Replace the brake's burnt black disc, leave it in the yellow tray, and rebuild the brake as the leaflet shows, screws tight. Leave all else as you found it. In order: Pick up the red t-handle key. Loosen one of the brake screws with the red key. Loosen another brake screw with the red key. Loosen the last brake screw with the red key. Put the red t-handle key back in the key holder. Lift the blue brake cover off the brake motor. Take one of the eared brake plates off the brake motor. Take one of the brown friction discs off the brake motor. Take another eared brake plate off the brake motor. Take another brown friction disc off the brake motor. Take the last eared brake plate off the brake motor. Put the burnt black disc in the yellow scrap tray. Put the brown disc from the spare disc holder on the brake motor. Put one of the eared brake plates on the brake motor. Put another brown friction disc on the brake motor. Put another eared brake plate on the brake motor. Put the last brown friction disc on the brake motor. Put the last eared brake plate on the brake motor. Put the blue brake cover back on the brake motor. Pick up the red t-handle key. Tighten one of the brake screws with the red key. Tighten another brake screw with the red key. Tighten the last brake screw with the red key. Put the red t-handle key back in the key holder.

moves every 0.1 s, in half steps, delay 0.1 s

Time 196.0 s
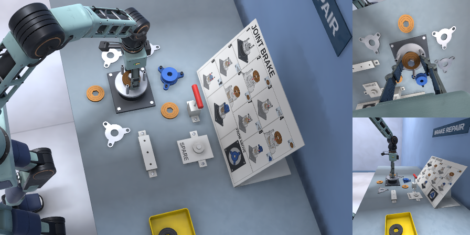C564 R498866458500600500472500596057e448740412

hold
hold
R500502500500500500538
hold
hold
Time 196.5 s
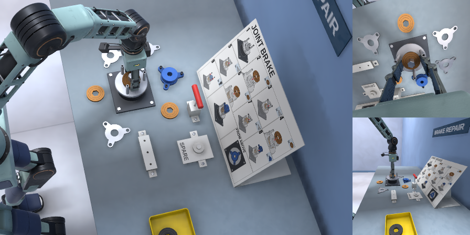C564 R498867458500600500472500596058e449741413

hold
hold
hold
R500498500
R500490500
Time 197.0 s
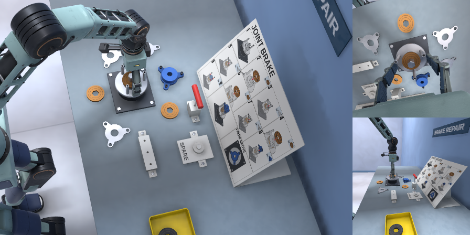C564 R498867458500600500472500596095e449741413

R500482500
R500472500
R500466500
R500464500
R498460495
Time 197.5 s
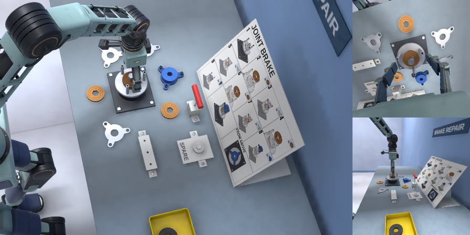C564 R498861458500600500472500596095e445738411

R489464471500494500500
R478472441500488500500
R471486415500478500500
R465504401498470499500
R465524396498466499500
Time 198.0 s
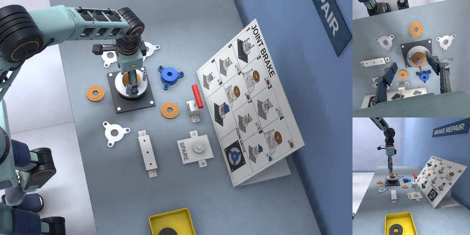C564 R494853447500600501463500593095e438732403

R465542401499464502500
R470564417499464502500
R478578437498468499500
R486580461498476499500
R493566483497484501500
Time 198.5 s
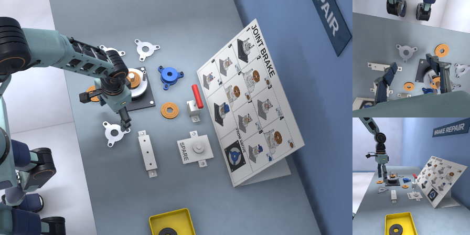C564 R485869422500600501434500575095e439731395

R498536495498492499500
hold
R498498499500500500500
hold
hold
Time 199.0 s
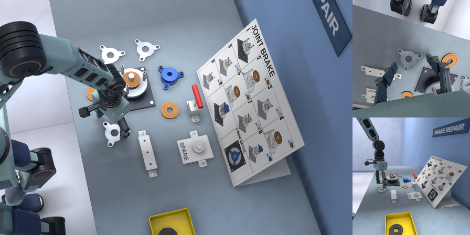C564 R484876421500600500430500571095e442733396

R500516500
R500532500
R502536501
R500528500
R500518500
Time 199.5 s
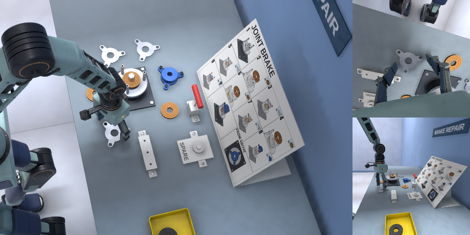C564 R484881421500600500430499571095e447736397

R500512500
R500506500
hold
hold
hold
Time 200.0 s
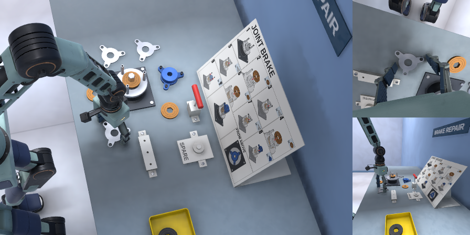C564 R484884421500600500430500571095e449738398

R500500500500500500472
hold
hold
hold
hold
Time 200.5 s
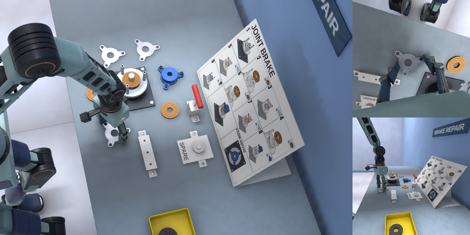C564 R484884421500600500430500571079e449737398

hold
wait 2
R500490500
R500476500
R501454503
R503434510
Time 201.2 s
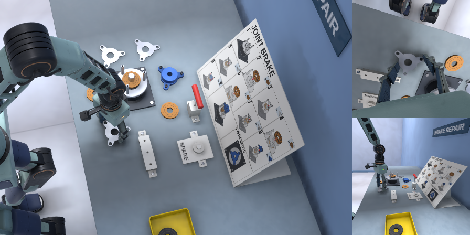C564 R484881421500600500430500571079e447736397

R508418524
R512412538
R517420555
R519434571
R525452585
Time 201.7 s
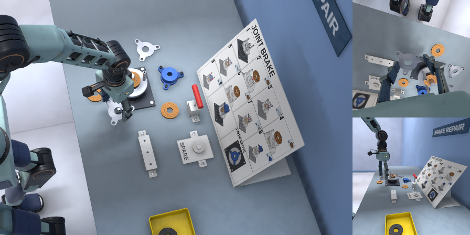C564 R488858433500600500430500571079e434729397

R527466592
R528484595
R527498590
R521512573
R514520552
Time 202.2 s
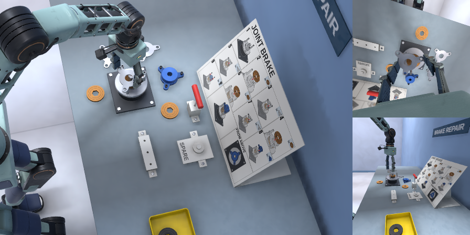C564 R495854455499600499430500571079e441734405

R508520526
R504516508
hold
hold
hold
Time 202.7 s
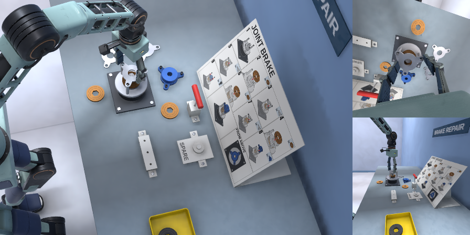C564 R496857460500600500430500571079e445738409

hold
R498502499e506502496
R498504499
R498508499
R497510501
R500508500
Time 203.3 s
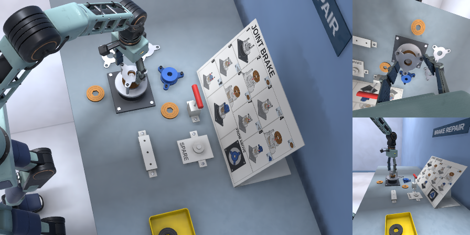C564 R496859460500600500430500571079e446738409

hold
hold
hold
R500512500
R500524500
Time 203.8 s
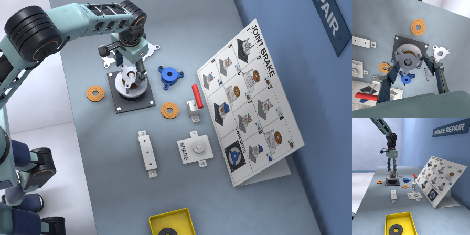C564 R496861460500600500430500571079e447739409

R500526500
R500520500
R498516499
R500510500
hold
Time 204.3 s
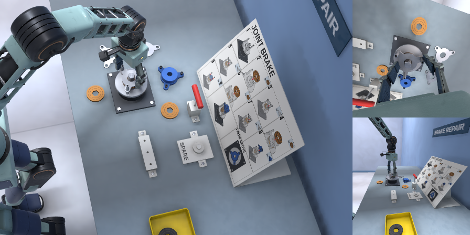C564 R496866460500600500430500571079e449740410

hold
R500502500500500500513
hold
hold
hold
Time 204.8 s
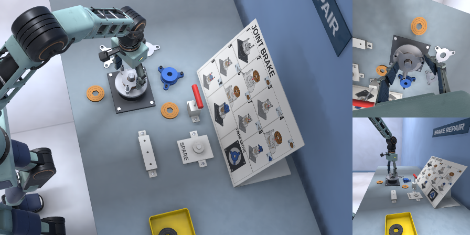C564 R496866460500600500430500571091e450741411

hold
hold
R500492500
R500478500
R500462500
R500452500
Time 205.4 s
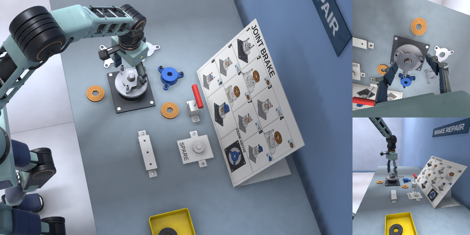C564 R496862460500600500430500571092e447739409

R488454498500504500500
R469464493500512500500
R445480487499520502500
R424496481499526502500
R414516478500532500500
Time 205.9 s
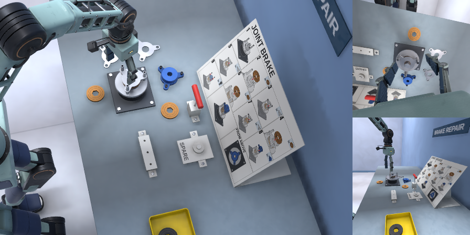C564 R487854458500600500438500579092e440734407

R416534479500536500500
R434554483499536502500
R461572490499534502500
R481576493499528502500
R492564497499522502500
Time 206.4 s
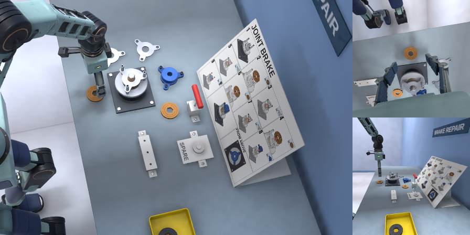C564 R470870454500600500469500595092e434732411

R498540499500514500500
R500518500
hold
hold
hold
R502516501502500501479
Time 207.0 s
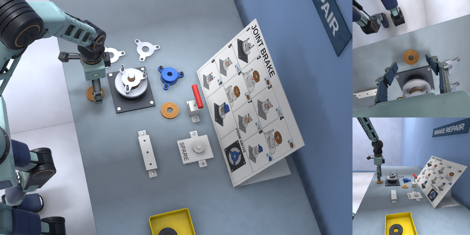C564 R469875453500600500475500597092e437734414

R502532501502502501500
R501536498
R500528500
R500520500
R500514500
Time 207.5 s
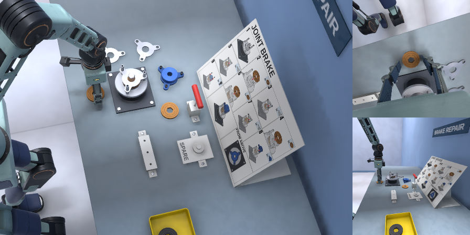C564 R470882453500600500476500597071e442738417

hold
hold
hold
R500500500498500499475
hold
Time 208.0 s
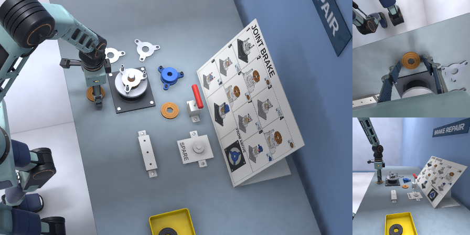C564 R470884453500600500476500597071e442738418

R500500500
hold
hold
hold
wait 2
R500488500
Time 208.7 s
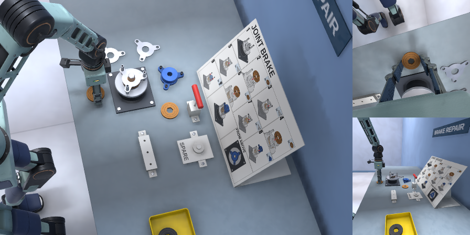C564 R470884453500600500476500597057e442738418

R500474500
R500454500
R500438500
R502420501
R506410500500502500500
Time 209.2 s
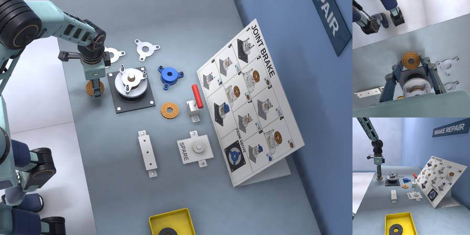C564 R470872453500600500476500597057e436734413

R520410503
R538416507499502502500
R564438512
R581462516
R592492516500502500500
